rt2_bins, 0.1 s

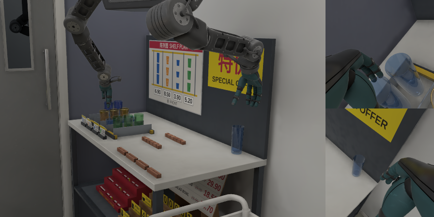R 194 -284 269, -13 20 -97, 99 -2 -14, 96, tips 15 -12 123, 21 106 124, 4 106 125, -13 107 122. L 369 656 110, 1 0 -100, -68 -73 -1, 63, tips 15 -8 124, 24 -85 125, 6 -85 125, -10 -40 63. Base. Camera -1003 -910 519, 75 63 -20, 65 -76 1

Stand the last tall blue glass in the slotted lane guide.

0 128 128 128 128 128 128 0 128 128 128 128 128 128 128 128 128 128 128 128 128 128 128 128 128 128 90 128 128 128 128 128 128 128 128 128 128 128 128 128 128 128
